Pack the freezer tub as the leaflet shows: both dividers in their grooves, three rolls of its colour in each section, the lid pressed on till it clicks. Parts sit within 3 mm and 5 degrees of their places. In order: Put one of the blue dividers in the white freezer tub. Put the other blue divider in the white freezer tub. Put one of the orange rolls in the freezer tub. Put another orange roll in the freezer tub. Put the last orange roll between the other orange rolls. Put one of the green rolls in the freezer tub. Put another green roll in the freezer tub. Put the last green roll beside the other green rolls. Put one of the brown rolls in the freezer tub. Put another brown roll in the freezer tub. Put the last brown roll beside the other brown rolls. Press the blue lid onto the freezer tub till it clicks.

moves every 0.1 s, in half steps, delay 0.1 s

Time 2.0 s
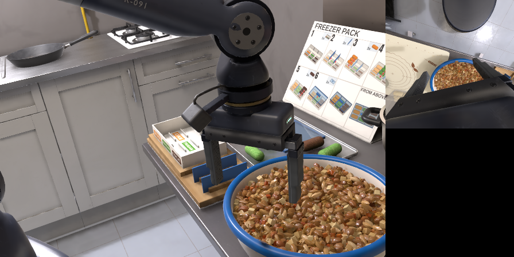C526 R511587368500600500416500554110e439483361

hold
B503501500
B509504500
B518509500
B527513500
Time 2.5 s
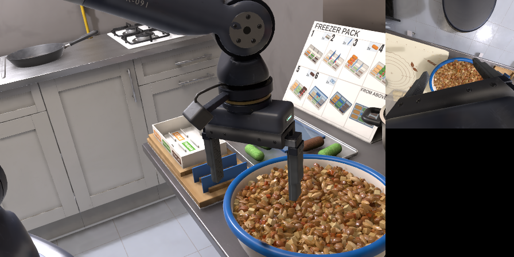C526 R511587371500600500416500554110e439483363

R500500504 B535517500
B542520500
B549523499
B554526499
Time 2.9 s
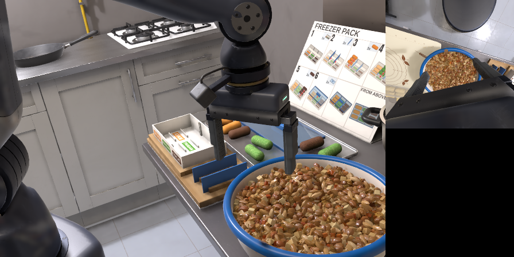C526 R513587389500600500416500554110e441483379

B558528500
B559528500
B561528500
B560528500
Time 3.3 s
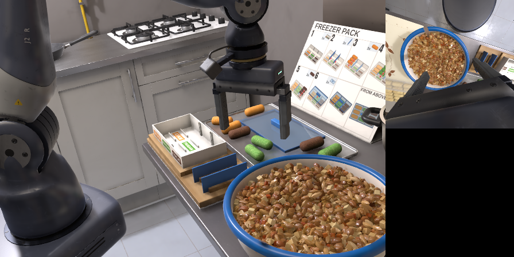C526 R517587417500600500416500554110e445483406

B558528499
B555527499
B550524500
B544521500
